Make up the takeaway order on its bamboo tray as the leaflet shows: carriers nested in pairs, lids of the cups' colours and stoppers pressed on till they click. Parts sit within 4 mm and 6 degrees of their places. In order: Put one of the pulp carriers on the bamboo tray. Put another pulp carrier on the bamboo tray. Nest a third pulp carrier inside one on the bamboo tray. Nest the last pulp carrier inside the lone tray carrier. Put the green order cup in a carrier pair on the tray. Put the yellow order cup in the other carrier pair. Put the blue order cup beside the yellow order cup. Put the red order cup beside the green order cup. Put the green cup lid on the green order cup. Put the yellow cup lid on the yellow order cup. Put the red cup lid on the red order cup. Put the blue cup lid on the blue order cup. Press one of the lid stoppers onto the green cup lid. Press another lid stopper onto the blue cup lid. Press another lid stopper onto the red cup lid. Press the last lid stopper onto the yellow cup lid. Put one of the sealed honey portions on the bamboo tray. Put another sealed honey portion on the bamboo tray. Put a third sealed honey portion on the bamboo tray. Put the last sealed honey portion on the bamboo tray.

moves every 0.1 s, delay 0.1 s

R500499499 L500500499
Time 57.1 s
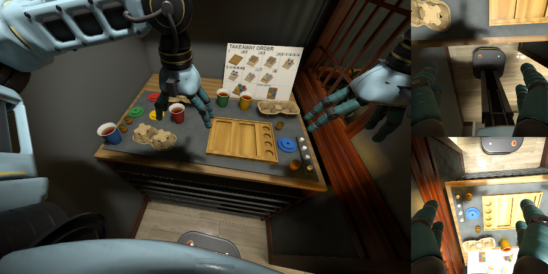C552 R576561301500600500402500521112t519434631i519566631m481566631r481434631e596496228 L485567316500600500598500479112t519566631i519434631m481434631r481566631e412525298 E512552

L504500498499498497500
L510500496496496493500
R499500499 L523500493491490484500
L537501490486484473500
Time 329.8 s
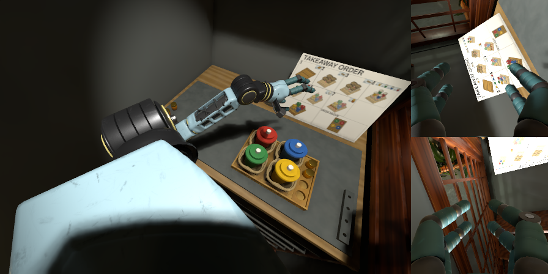C556 R628575257570515570433479572025t518479631i519521631m481520631r481479631e552617174 L578587348592530524467594510083t519550631i519451631m481450631r481550631e465610313 E559556

Le496496506
Le487485520
Le478473533
L499499499e474463541
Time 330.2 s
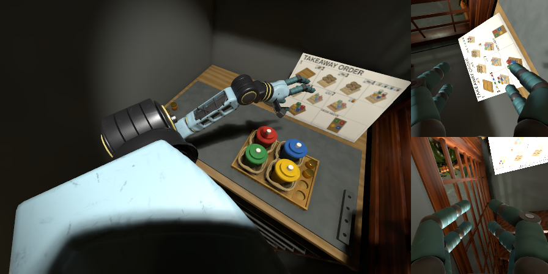C556 R628575257570515570433479572025t518479631i519521631m481520631r481479631e552617174 L578587348592530524467594510083t519550631i519451631m481450631r481550631e462607318 E559556

Le475457543
Le478453541
Le482451537
Le486452532
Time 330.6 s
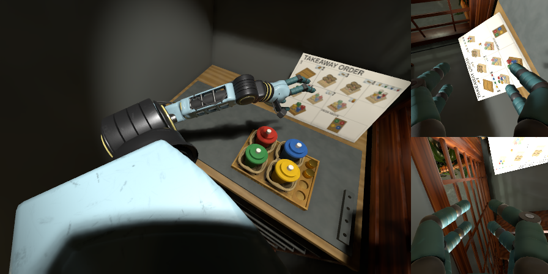C556 R628575257570515570433479572025t518479631i519521631m481520631r481479631e552617174 L578587348592530524467594510083t519550631i519451631m481450631r481550631e456597328 E559556

Le491463523
hold
hold
hold
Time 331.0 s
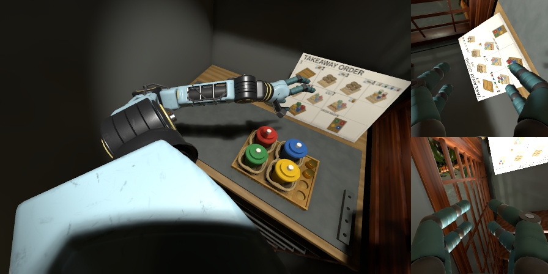C556 R628575257570515570433479572025t518479631i519521631m481520631r481479631e552617174 L578587348592530524467594510083t519550631i519451631m481450631r481550631e452584336 E559556

hold
hold
L501505499498500505500
L502513500496499512500
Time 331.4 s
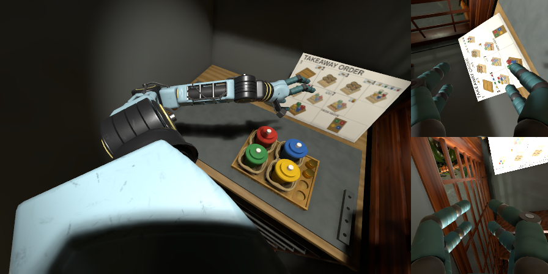C556 R628575257570515570433479572025t518479631i519521631m481520631r481479631e552617174 L578587348592531524466593510083t519550631i519451631m481450631r481550631e452583337 E559556

L505525500492499526500
L505534497489500539500t500493500i500507500m500507500r500494500
L500533490488504550500t500487500i500513500m500513500r500488500
L491525482489510557500t500487500m500513500r500488500
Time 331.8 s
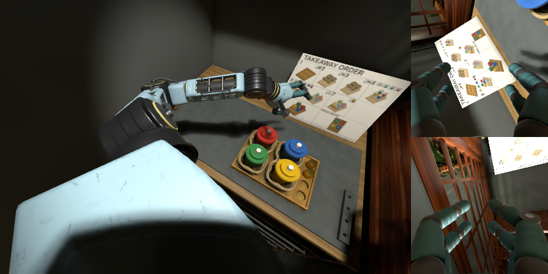C556 R628575257570515570433479572025t518479631i519521631m481520631r481479631e552617174 L580598348575563520436577500072t519544631i519456631m481455631r481545631e464582340 E559556

L479506478491515560500t500487500i500512500m500513500r500488500
L469489478493518558500t500488500i500512500m500512500r500488500
L467481482495517550500t500489500i500512500m500512500r500488500e559469502
L468485489496514540500t500495500i500505500m500505500r500490500e539467503
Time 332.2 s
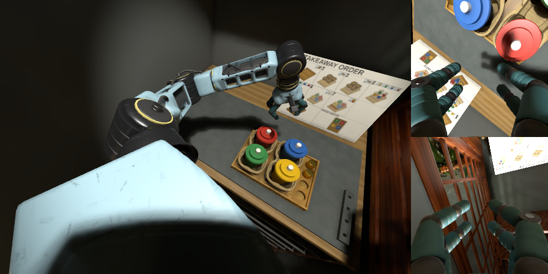C556 R628575257570515569434479572025t518479631i519521631m481520631r481479631e551617174 L571600342527596504404526509043t519529631i519470631m481469631r481532631e485575342 E559556

L470506497497508528500t500496500i500505500m500505500r500495500e513472506
L468529506498502518500r500497500e489483508
L458543516499494510500t500494499i500509498m500509498r500493498
L447544525499487505500t500498499i500503499m500503499r500496499
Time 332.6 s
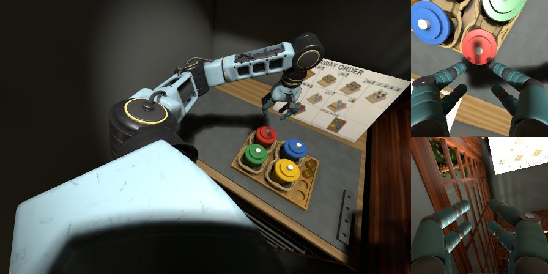C556 R628575257570515570433479572025t518479631i519521631m481520631r481479631e551617174 L562604342503600501401503515035t519525631i519474631m481474631r481526631e487569344 E559556

L436535532499482502500t500501500i500500501m500500501r500499500
L429525536500479501500t500502501i500497501m500498501r500502501
L425518537500478501500i500498501
L424515538500478501500
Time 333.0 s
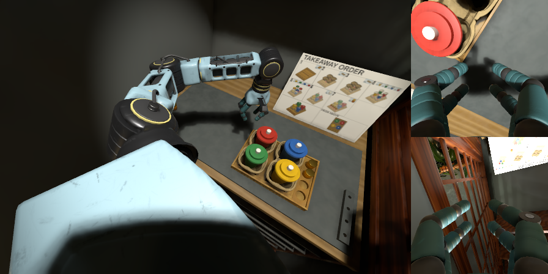C556 R628574256570515570433479572025t518479631i519521631m481520631r481479631e552617174 L539616353500600500400500493033t519525631i519475631m481475631r481524631e463566346 E559556

L425514538500478500500
L425513539500478500500
L424513538500478501500
L424513539500478501500
